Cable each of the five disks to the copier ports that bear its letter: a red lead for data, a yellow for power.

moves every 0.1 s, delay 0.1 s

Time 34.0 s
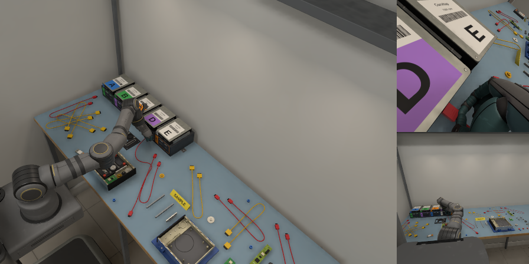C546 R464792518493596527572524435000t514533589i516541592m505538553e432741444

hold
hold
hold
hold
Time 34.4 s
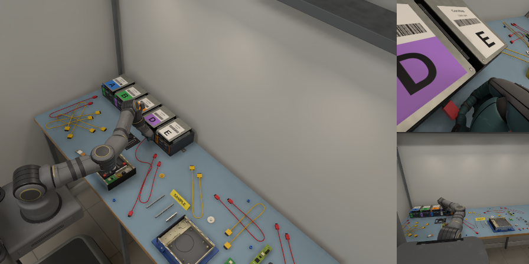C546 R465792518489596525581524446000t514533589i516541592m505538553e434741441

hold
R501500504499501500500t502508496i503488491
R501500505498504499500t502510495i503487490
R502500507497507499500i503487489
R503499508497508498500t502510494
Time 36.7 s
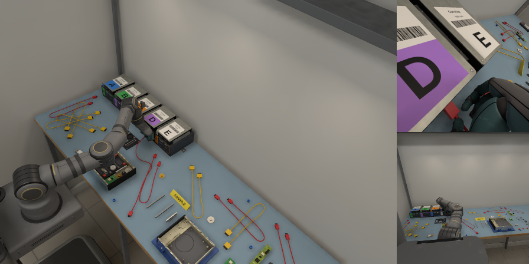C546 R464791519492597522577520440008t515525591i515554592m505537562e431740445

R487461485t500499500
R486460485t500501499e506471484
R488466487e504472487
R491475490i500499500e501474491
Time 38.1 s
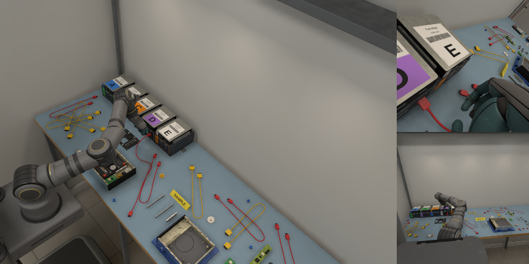C546 R458775512492597522577520440009t514524590i515554592m505537562e434728438

R518498455507489483500
R524500442509486479500
R526503436511485477500
R524511440511486479500e503493416
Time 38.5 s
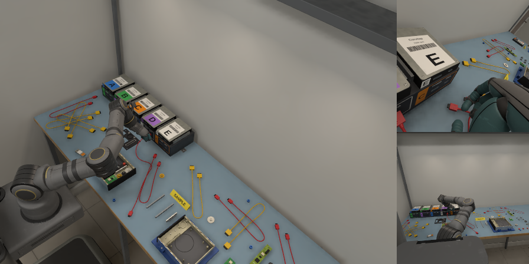C546 R464774500506595529586510450009t514524590i515554592m505537562e438723422

R520520450511488482500
R516527465509491487500
R512531478507494491500
R508528489
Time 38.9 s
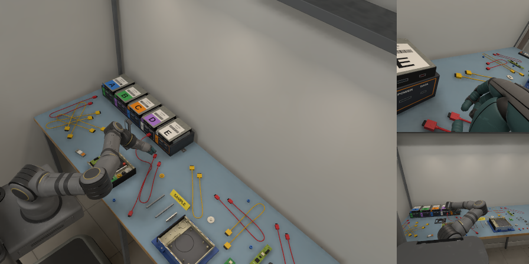C546 R471780486520589541592498461009t514524590i515554592m505537562e439722400

R505523496
R502515500
hold
hold
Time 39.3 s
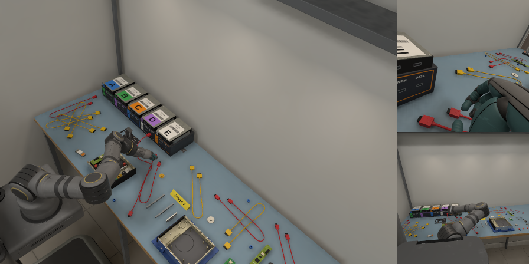C546 R473787484521587543593496463009t514524590i515554592m505537562e439724396

hold
hold
R502503502500498500500
R504506504500496500500
R507513510500492500500e503511501
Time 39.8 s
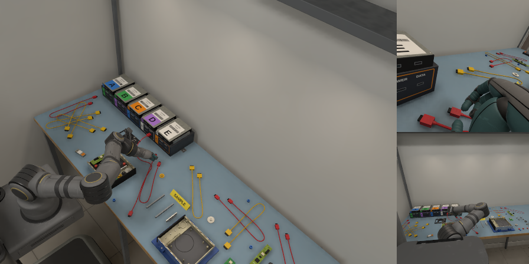C546 R473787484521587544593496463009t514524590i515554592m505537562e439725397

R510519514500490500500
R511524516500488500500
R511526515500489500500
R508523511500492500500
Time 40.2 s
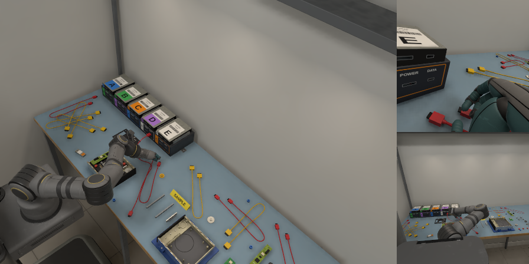C546 R476793488517588545596496473009t514524590i515554592m505537562e440728398

R505517507
hold
R501505501501499500500
hold
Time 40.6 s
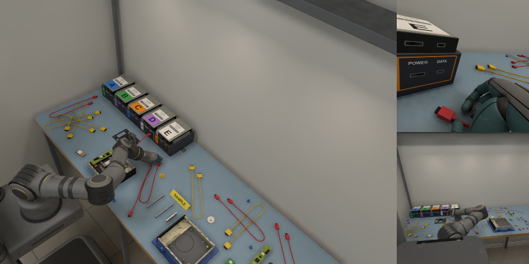C546 R477798491514588546597496478009t514524590i515554592m505537562e441731399

hold
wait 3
R501501500
R501502500
hold
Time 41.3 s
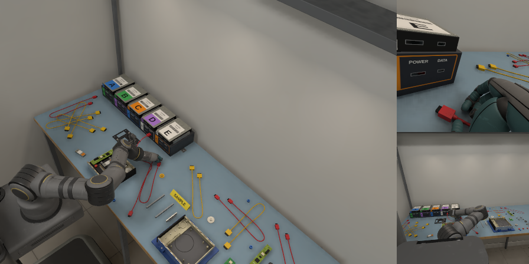C546 R477799491514587547598496478009t514524590i515554592m505537562e441731399

R500503500
R500503500
R500503500
R500503500
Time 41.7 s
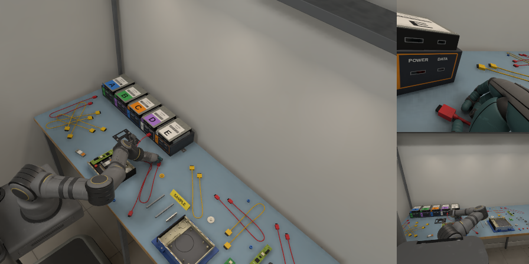C546 R477799491514587547598496478009t514524590i515554592m505537562e441732399

R500503500
R500504500
R500500500
hold
hold
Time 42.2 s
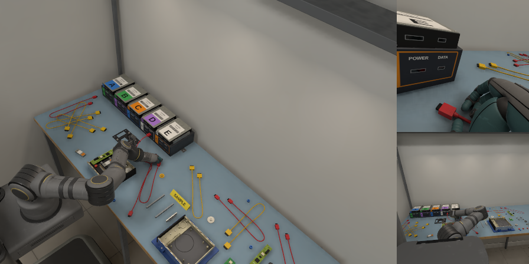C546 R477800491514587547598496478008t515524590i515554592m505537562e441732399

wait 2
Rt499500501
Rt499499501
Rt500504500i501495500
hold
Rt500504500i501495500
Ri500495500
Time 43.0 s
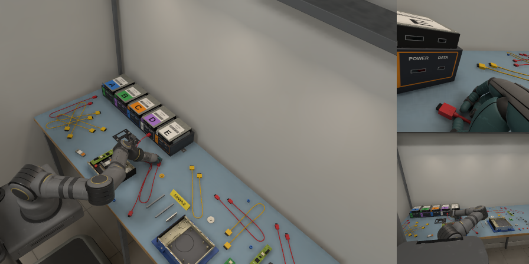C546 R477800491514587547598496478004t515527590i515550592m505537562e441732399

Rt500502500i500495500
Rt499502500i500495500
Rt500503500i501495499
Rt500504500i501495499
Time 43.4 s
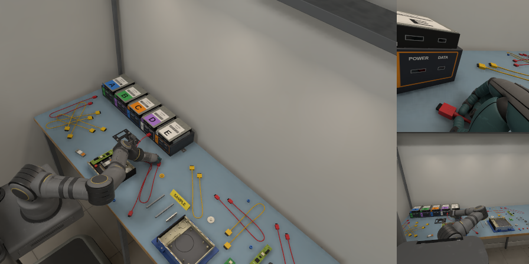C546 R477800491514587547598496478000t515529591i516545592m505537562e441732399

R500498501t500505500i501495499
R500496502i501495498
R499490503t500502499i500497498
R497484505t500505497i501494496m500500498
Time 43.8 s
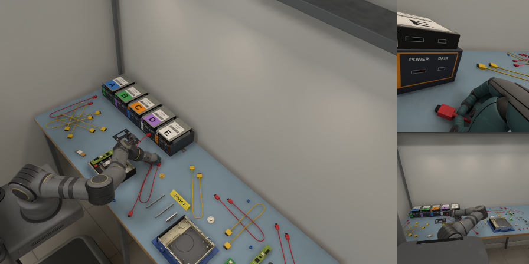C546 R477799491514587547598496478000t515531592i516543593m505537562e441732399

R496481505t500507496i501493495m500500497
R496482506
R497487504t500507496i500493495m500500497
R499492503
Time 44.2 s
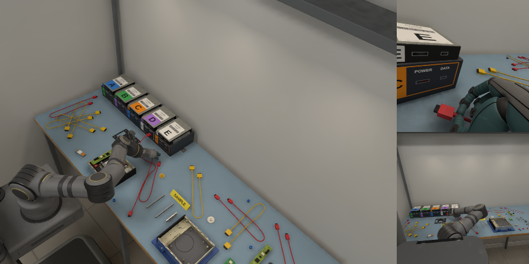C546 R476794492514587547598496478000t516531591i518543592m505537560e441729400

Rm500500497
Ri500492495
Rt500508496m500500497
hold
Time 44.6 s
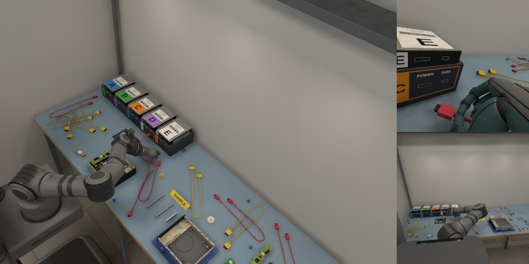C546 R476793493514587547598496478000t515531591i516543592m505537556e440728400

Rm500500498
Rm500500498
R498499501i502492494m500501498
R495497503
R487494509t501509495i502491494e501501506
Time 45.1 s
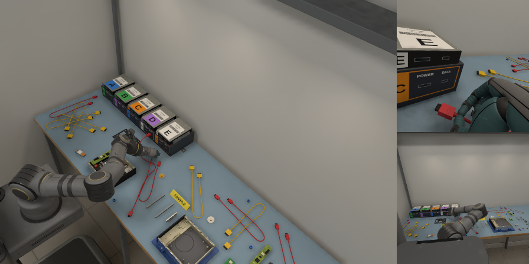C546 R476793493514587547598496478000t515531591i516543592m506537553e440728401

R478491515
R466489523499502500500
R456488531499503499500
R446488538499505499500e499501549
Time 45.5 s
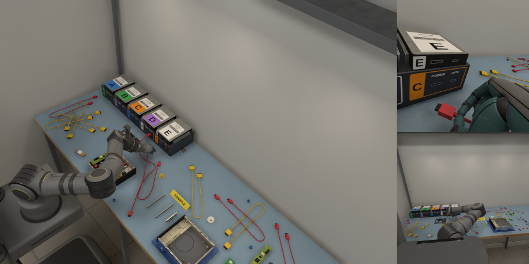C546 R469790497514587546597496478000t515531591i516543592m506538553e441728404

R439490542499507499500e495504561
R434492545499509499500e490508569
R431494548499511499500e482509577
R433496546499511499500e475510577
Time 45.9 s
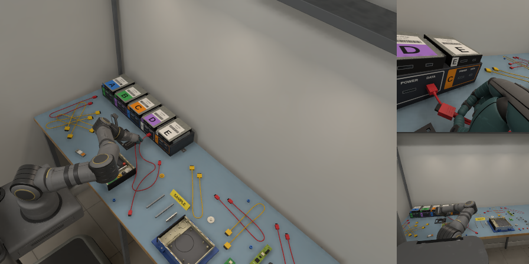C546 R451787510519588545595495471000t515531591i516543592m506538553e440728420

R437497543499511499500e470512572
R447498535499509499500
R460498526499506499500
R475499516e481498527
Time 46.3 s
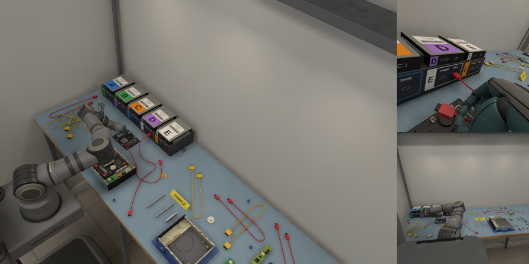C546 R433787523524588541592493460000t515531591i516543592m506538553e433731442

R487499508
R495499503500501500500
R499499501
hold
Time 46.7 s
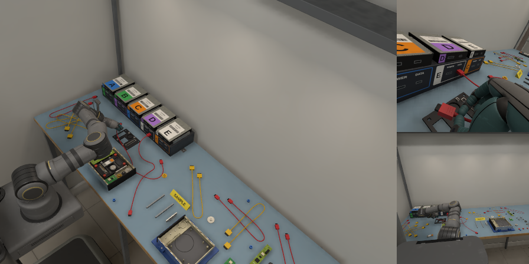C546 R429787526526588540591492459000t515531591i516543592m506538553e428731448

hold
hold
hold
R501499499
R502499498 B500501500
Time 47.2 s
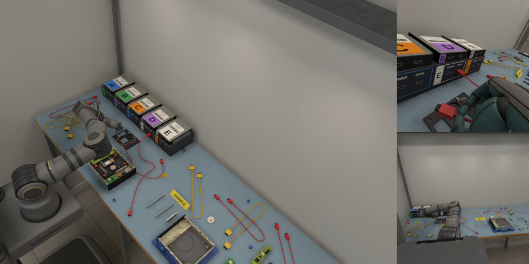C546 R429786526526588540591493458000t515531591i516543592m506538553e428731449

R503499497 B500502500
R503500497 B500504500
R504500496 B500505500
R505500495 B500507500
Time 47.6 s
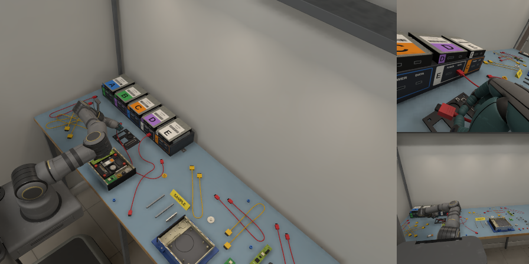C546 R429786526526588540591493458000t515531591i516543592m506538553e427730449

R507499493 B500508500
R508499492 B500509500
R509500491 B500509500
R510500490 B500510500
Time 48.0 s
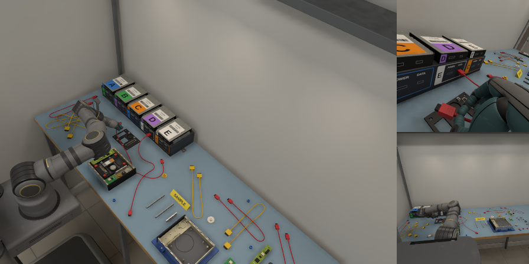C546 R428786527526588540591493458000t515531591i516543592m506538553e427730449

R511500489 B500512500
R512499488 B500513500
R512499488 B500514500
R513499487 B500514500
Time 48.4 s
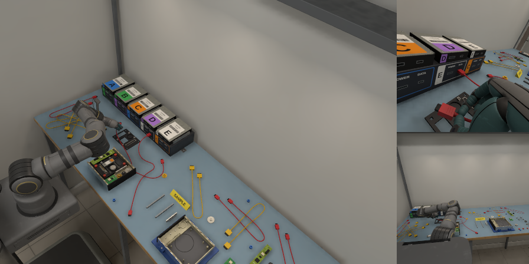C546 R428786527526588540591493458000t515531591i516543592m506538553e425729449

R515500486e509499484 B500515500
R515500485e509499483 B500516500
R516500484e509499482 B500517500
R516499484e508497482 B500518500
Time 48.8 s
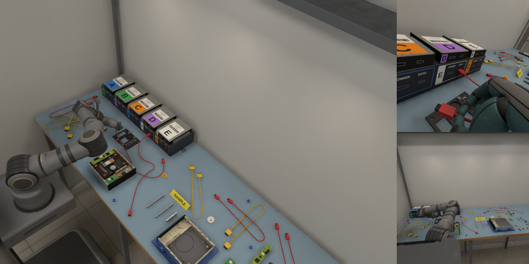C546 R428787527526588540591493458000t515531591i516543592m506538553e424728449

R516499484e508497481 B500518500
R517499483 B500518500
R517500483 B500518500
R518500482 B500518500
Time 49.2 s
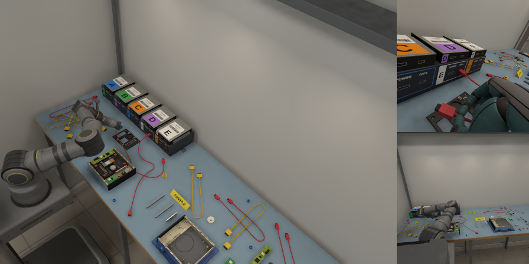C546 R427786527526588540591493458000t515531591i516543592m506538553e421727448

R518500483 B499519500
R518500483 B499519500
R517499483 B500519500
R517499483 B500518500
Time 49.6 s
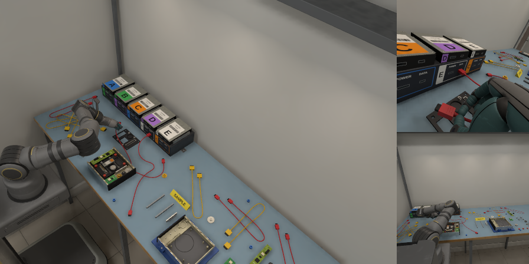C546 R427786527526588540591493458000t515531591i516543592m506538553e417726447

R518500483e505499478 B500518500
R517500483 B500518500
R516499483 B500517500
R516500484 B500517500
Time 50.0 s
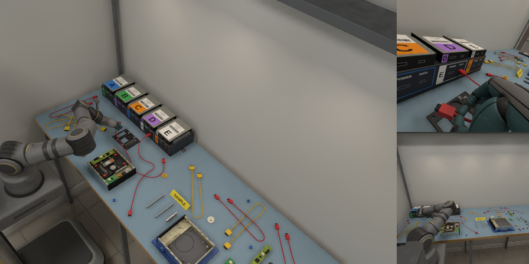C546 R427786527526588540591493458000t515531591i516543592m506538553e414725446

R516499484 B500516500
R515500485 B500516500
R515500486 B500515500
R514500486 B500514500
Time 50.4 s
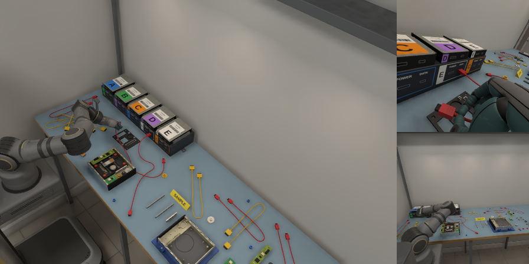C546 R427786527526588540591493458000t515531591i516543592m506538553e410724445

R512500488 B500513500
R512499488 B500512500
R511499489e501502486 B500511500
R510499490e500500488 B500510500
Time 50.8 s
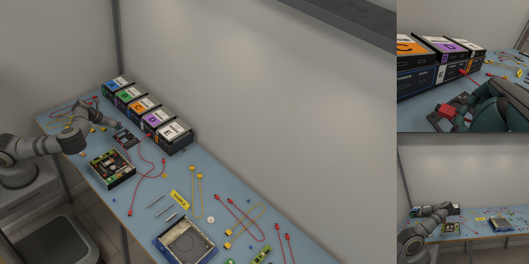C546 R427786527526588540591493458000t515531591i516543592m506538553e406723445

R509500491e500500490 B500509500
R508500492e500500491 B500508500
R507500493 B500507500
R506500494 B500506500
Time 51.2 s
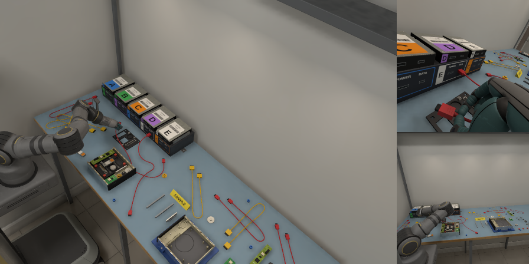C546 R428786527526588540591493458000t515531591i516543592m506538553e403723444

R505500496 B500504500
R504500497 B500503500
hold
hold
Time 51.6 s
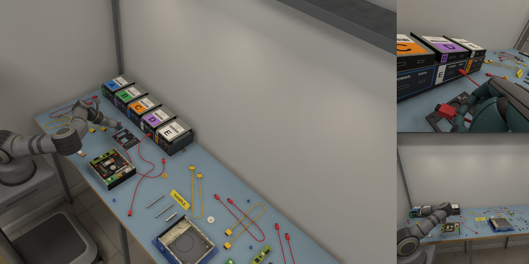C546 R428787527526588540591493458000t515531591i516543592m506538553e402723444

hold
hold
hold
hold
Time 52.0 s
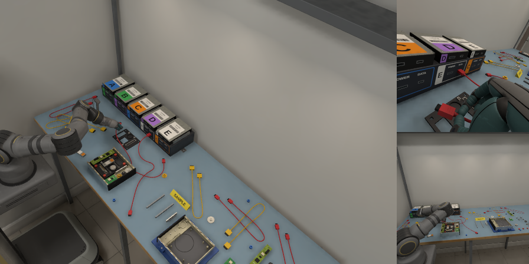C546 R428786527526588540591493458000t515531591i516543592m506538553e402723443

R495499503500501500500
R489499508500502500500
R477499516500504500500
R466498524500506499500
R457498531499508499500e497508551
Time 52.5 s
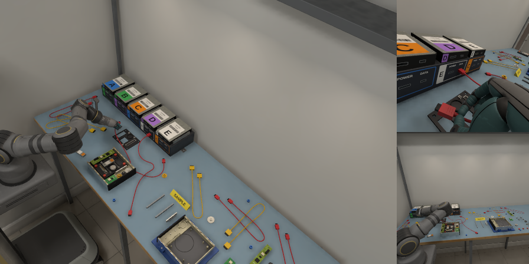C546 R426786529526588540590493457000t515531591i516543592m506538553e402723446

R453498536499508499500e494513558
R460501538499508500500e491513556
R472504536499507500500e487507552
R492509533e486501542
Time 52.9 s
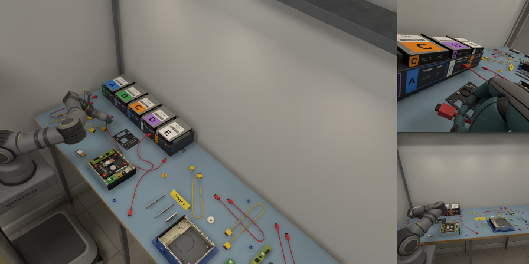C546 R413786538530588537586491450000t515531591i516543592m506538553e401726462

R508512530500503499500
R522513528
R528513525
R525510520
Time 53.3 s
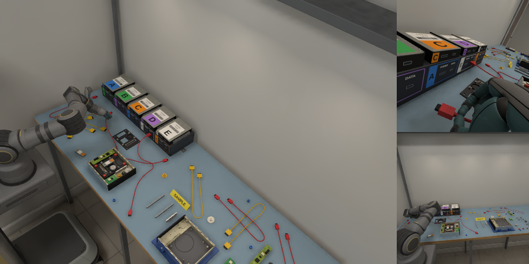C546 R413790549532588535584491446000t515531591i516543592m506538553e397728475

R519507514500500500500
R511503508
hold
R503500501
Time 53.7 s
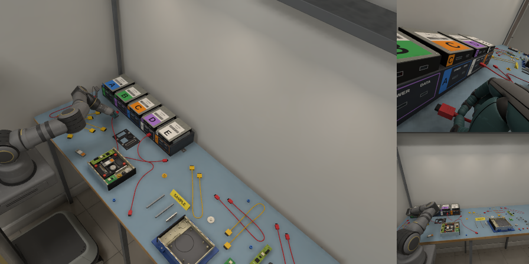C546 R419792553532588535583491446000t515531591i516543592m506538553e396729477

hold
hold
hold
R502500501
R504499503
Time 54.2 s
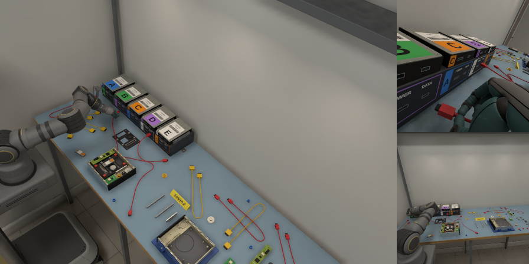C546 R420792554532588535583491446000t515531591i516543592m506538553e396729477

R507499506
R509499508
R509499508
R508499506
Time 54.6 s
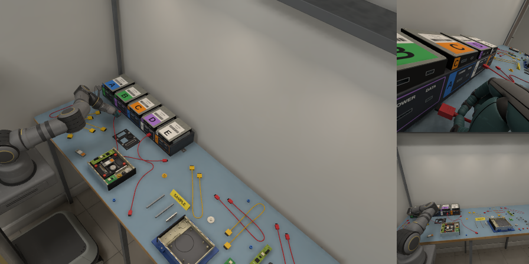C546 R421792556532588535584491446000t515531591i516543592m506538553e395730478

R505499504
hold
hold
hold
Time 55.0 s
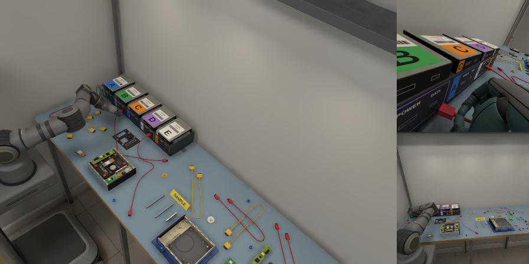C546 R423792557532588535583491446000t515531591i516543592m506538553e395730479

hold
R501500500
R501500501
R502500502
R502500502
R503500503
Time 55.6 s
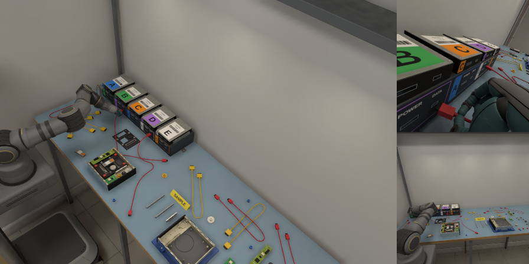C546 R423792557532588535583491446000t515531591i516543592m506538553e395730479

R504500502
R503500502500502500500
R502500501500504500500
R501500501500510500500
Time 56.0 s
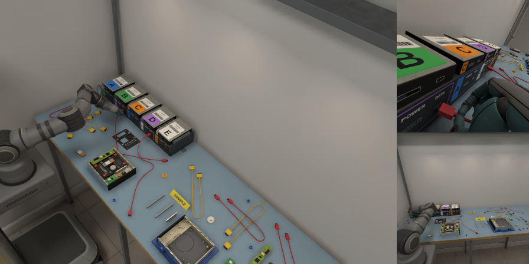C546 R424792558533588534583491445000t515531591i516543592m506538553e394731480

R500500501500516500500
R498500502500522500500
R496500503500525500500
R495500505500525500500
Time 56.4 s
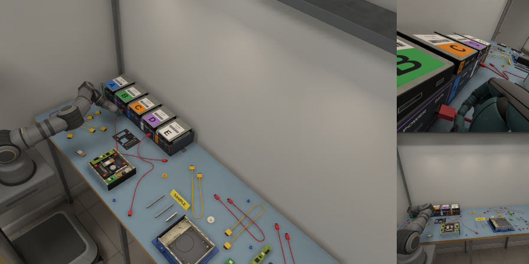C546 R424792558539588528571491430000t515531591i516543592m506538553e390734487

R495499506500523501500
R497499506499516501500
R499499506
R501500506
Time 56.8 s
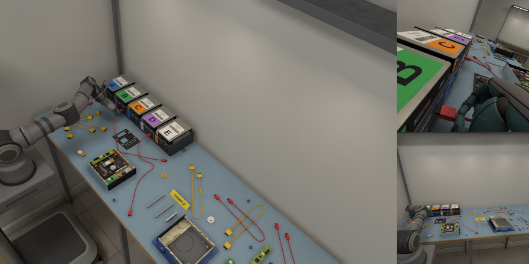C546 R423792559542588520557491418000t515531591i516543592m506538553e385737493

R502500505
hold
R503499503500499501500
hold
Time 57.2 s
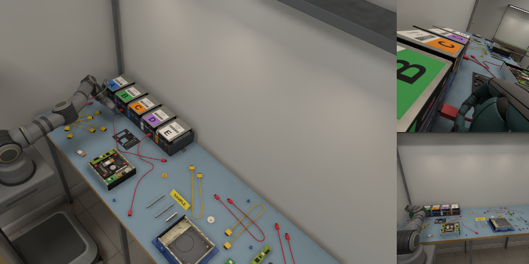C546 R422792560542589518555491417000t515531591i516543592m506538553e382738496

hold
R503500502500500500500
hold
hold
hold
